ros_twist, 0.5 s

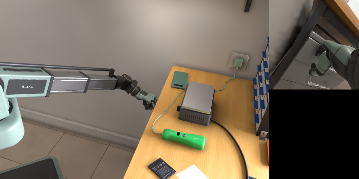R 832 87 26, 26 -37 -89, 51 -73 45, 18, tips 17 24 107, 17 70 108, 6 43 74, -10 40 66. Camera 149 -920 1017, 39 72 -58, 89 -45 5

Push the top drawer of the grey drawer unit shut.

twist: {linear: {x: 0.017, y: -0.018, z: 0.001}, angular: {x: 0.00, y: 0.00, z: 0.00}}
gripper: {position: 0.018}
thumb: {thumb_x: 0.000, thumb_y: 0.000, thumb_z: 0.000}
index: {index_x: 0.000, index_y: 0.000, index_z: -0.002}
middle: {middle_x: 0.000, middle_y: 0.000, middle_z: 0.000}
ring: {ring_x: 0.000, ring_y: 0.000, ring_z: 0.000}
